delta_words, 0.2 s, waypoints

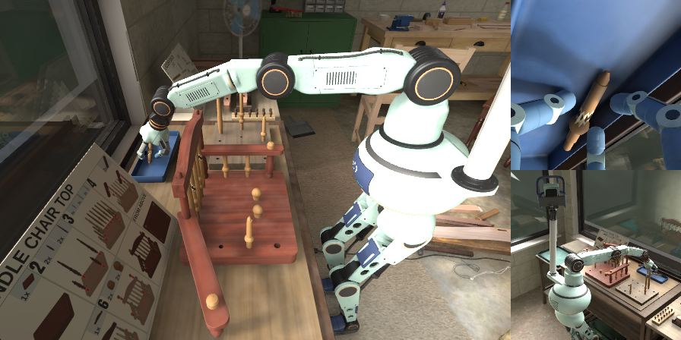R -378 590 869, -44 88 19, -90 -42 -13, 36, tips 0 -30 147, 21 12 146, -21 12 147. Base. Camera 633, 1 61 79, 100 -1 0

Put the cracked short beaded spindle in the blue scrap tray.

R down 3 tipaway 0 open 2t500496501i501500500m500500500 B500500500
